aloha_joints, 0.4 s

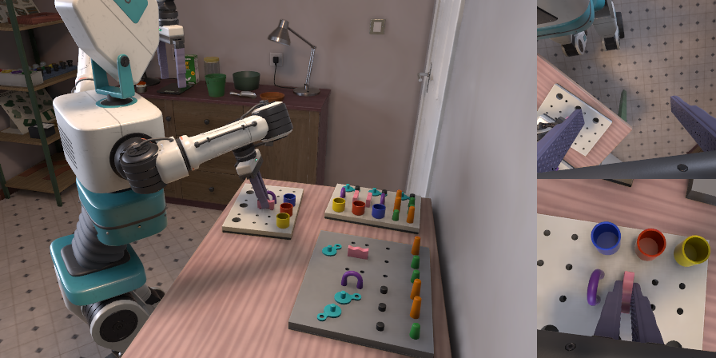R joints 103 12 -115 100 -96 79 133, 467 -82 847, 24 -25 -94, -71 -70 0, 12. L joints 159 42 -114 101 143 -107 56, 308 209 1214, 0 0 -100, 0 100 0, 128. Torso joints 320. Camera -212 -1112 1555, 50 74 -45, 83 -56 0
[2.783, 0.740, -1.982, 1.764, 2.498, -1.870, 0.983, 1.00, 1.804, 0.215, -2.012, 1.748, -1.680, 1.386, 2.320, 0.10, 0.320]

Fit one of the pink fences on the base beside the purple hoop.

[2.778, 0.737, -1.983, 1.758, 2.496, -1.871, 0.979, 1.00, 1.769, 0.217, -2.027, 1.730, -1.692, 1.364, 2.309, 0.00, 0.320]
